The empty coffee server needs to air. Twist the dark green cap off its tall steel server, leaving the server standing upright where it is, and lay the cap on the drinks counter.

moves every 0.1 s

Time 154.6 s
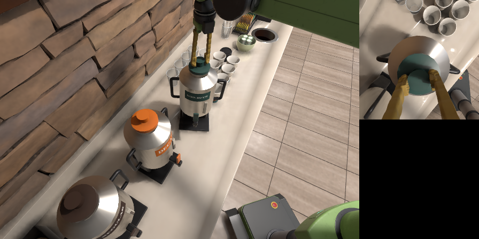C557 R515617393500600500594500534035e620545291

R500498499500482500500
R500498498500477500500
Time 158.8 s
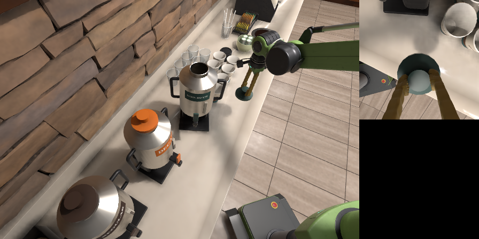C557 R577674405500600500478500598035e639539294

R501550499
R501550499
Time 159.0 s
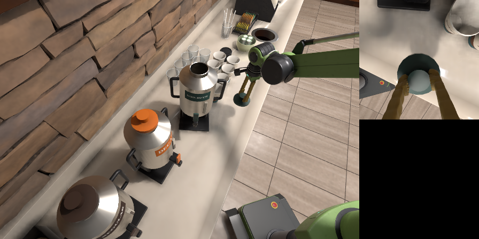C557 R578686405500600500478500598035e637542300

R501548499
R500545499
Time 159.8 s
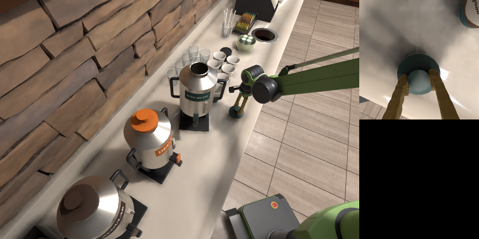C557 R578711405500600500478500598035e628554314

hold
hold
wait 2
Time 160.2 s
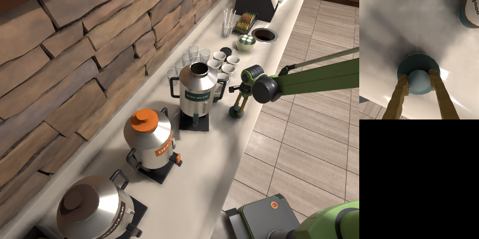C557 R578711405500600500478500598035e628554314

hold
R500499500
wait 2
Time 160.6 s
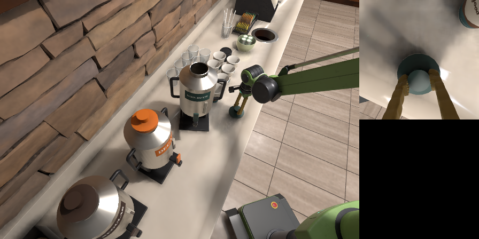C557 R578711406500600500478500598035e628554315

hold
R500499499
R500501499
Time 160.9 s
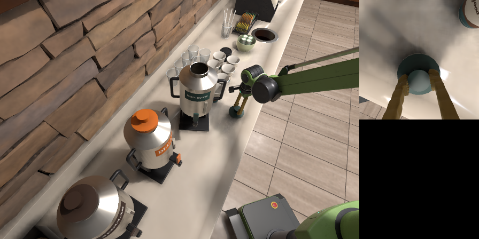C557 R578711406500600500478500598035e628554315

R500503499
R500503499
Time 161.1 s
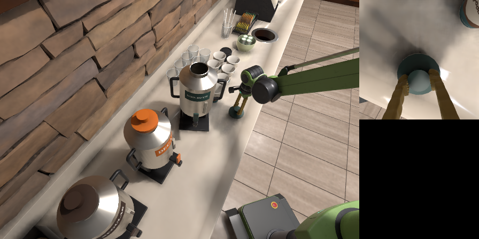C557 R577712406500600500478500598035e628554315

R500503499
R500503499
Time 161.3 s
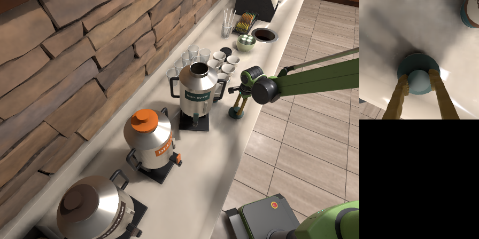C557 R577713405500600500478500598035e628555316

R500504500
R500499499
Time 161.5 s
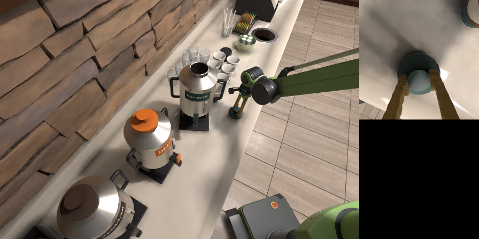C557 R577713405500600501478499598035e628555316

hold
hold
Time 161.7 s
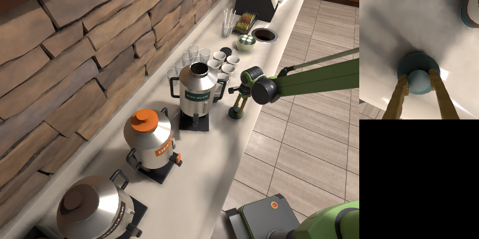C557 R577713405500600500478500598035e628555316

hold
hold
hold
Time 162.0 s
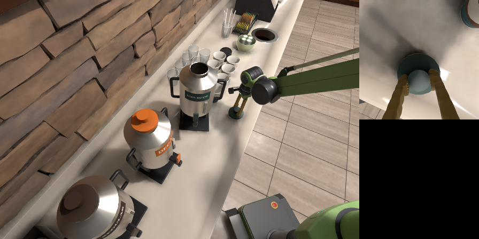C557 R577713405500600500478500598035e628555316

R501499500500500500524
R501497500
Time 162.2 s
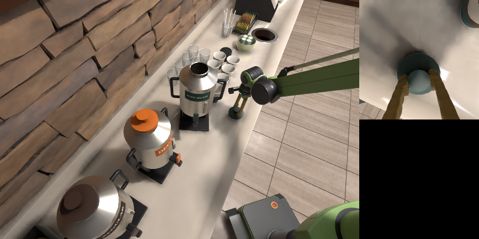C557 R578713406500600500478500598036e628555316

R501489499
R501478498499500500519
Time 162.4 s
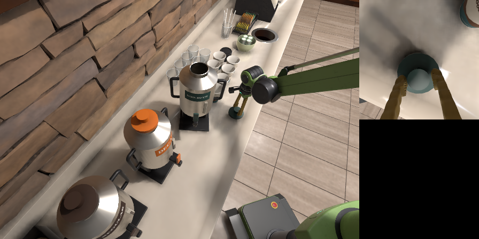C557 R578712406500600500478500598050e628554315

R502465498
R504458497500500500510
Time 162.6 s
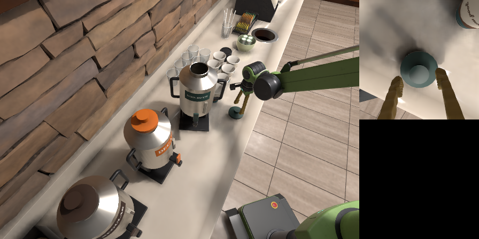C557 R578705406500600499478501598061e630551311

R508454494
R512454492501500500518
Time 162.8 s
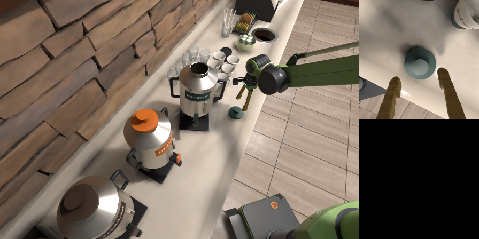C557 R580695405500600499478501598069e634546305

R513459492
R513467492500500500523
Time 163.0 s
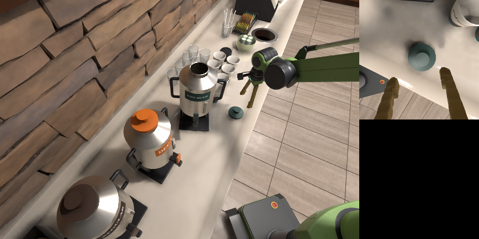C557 R583686403500600500478500598081e638542299

R512476493
R510484494
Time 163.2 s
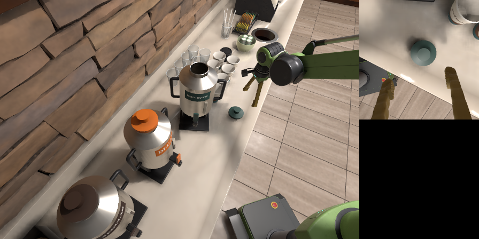C557 R585680402500600500478500598096e641539295

R505492496
hold
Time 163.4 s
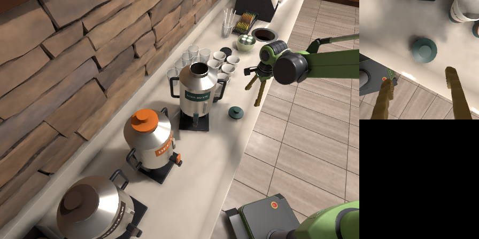C557 R587678401500600500478500598096e642538293

hold
R500498499
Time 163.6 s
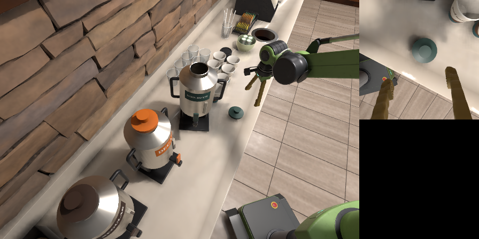C557 R586678401500600500478500598096e642538293

R500498499
hold
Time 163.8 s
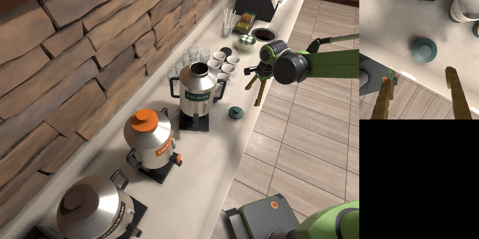C557 R586678401500600500478500598096e642538293

hold
hold
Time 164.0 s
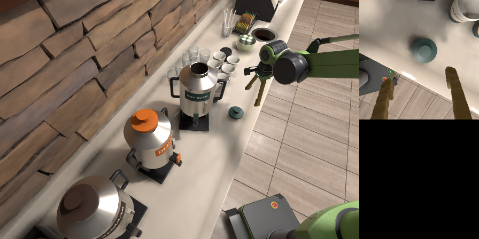C557 R586678401500600500478500598096e642538293

hold
hold
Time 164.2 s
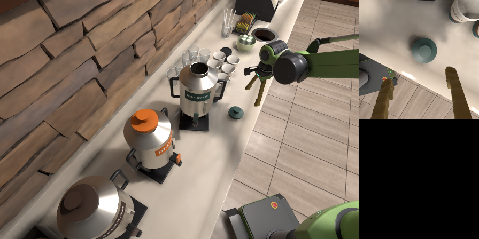C557 R586678401500600500478500598096e642538293

hold
hold
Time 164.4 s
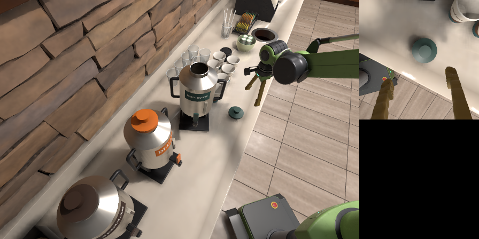C557 R586678401500600500478500598096e642538293

done
